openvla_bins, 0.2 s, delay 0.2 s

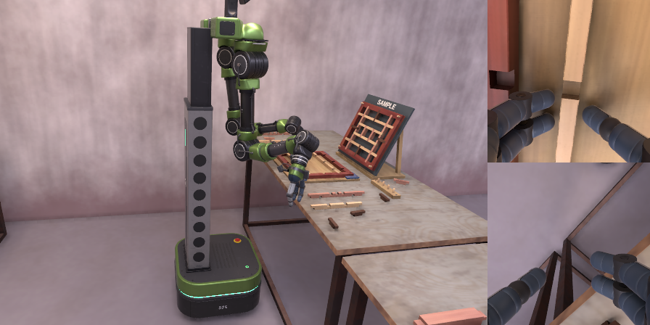R 198 148 1379, -5 94 35, 50 -27 82, 39, tips 0 -29 145, 12 27 147, -12 27 147. L 305 11 1929, -10 93 35, 97 1 25, 24, tips 0 21 144, 12 -21 146, -12 -19 146. Base. Camera 677, 5 -94 -34

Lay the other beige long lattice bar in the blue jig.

128 128 128 128 128 128 79 128 128 128 128 128 128 128 128 128 129 111 132 128 121 126 53 128 124 127 128 128 128 128 128 128 128 128 128
